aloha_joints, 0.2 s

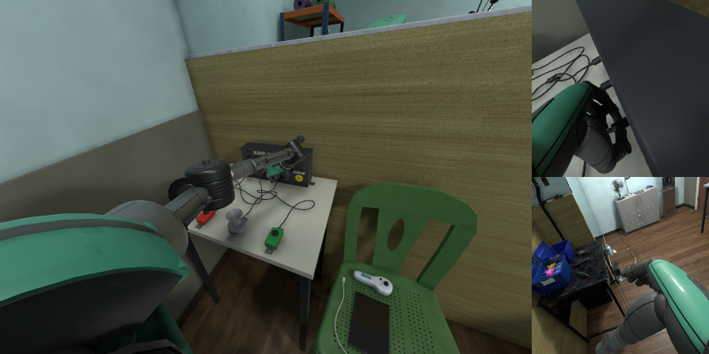R joints 66 112 -19 130 61 -100 136, 380 -500 455, 78 -23 -59, -25 -97 4, 96, tips 15 -12 123, 21 106 124, 4 106 125, -13 107 122, -28 104 102. L joints 81 40 -78 46 41 -83 121, 647 498 34, 27 4 -96, 25 -97 3, 1, tips 18 -36 105, 18 -58 108, 6 -45 62, -10 -43 56, -22 -42 51. Torso joints 227. Base. Head 42 27. Camera 131 61 497, 59 60 -54, 66 -74 -10
[1.405, 0.701, -1.356, 0.810, 0.719, -1.448, 2.107, 0.01, 0.018, -0.036, 0.105, 0.018, -0.058, 0.108, 0.006, -0.045, 0.062, -0.010, -0.043, 0.056, -0.022, -0.042, 0.051, 1.149, 1.948, -0.335, 2.273, 1.072, -1.749, 2.382, 1.00, 0.015, -0.012, 0.123, 0.021, 0.106, 0.124, 0.004, 0.106, 0.125, -0.013, 0.107, 0.122, -0.028, 0.104, 0.102, 0.227, 0.000, 0.000, 0.000, 0.735, 0.472]

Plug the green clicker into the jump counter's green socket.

[1.420, 0.637, -1.355, 0.704, 0.714, -1.412, 2.072, 0.00, 0.022, -0.058, 0.091, 0.024, -0.035, 0.092, 0.006, -0.045, 0.062, -0.010, -0.043, 0.055, -0.021, -0.042, 0.051, 1.133, 1.937, -0.325, 2.267, 1.063, -1.754, 2.382, 1.00, 0.015, -0.012, 0.123, 0.021, 0.106, 0.124, 0.004, 0.106, 0.125, -0.013, 0.107, 0.122, -0.028, 0.104, 0.102, 0.227, 0.000, 0.000, 0.000, 0.734, 0.472]
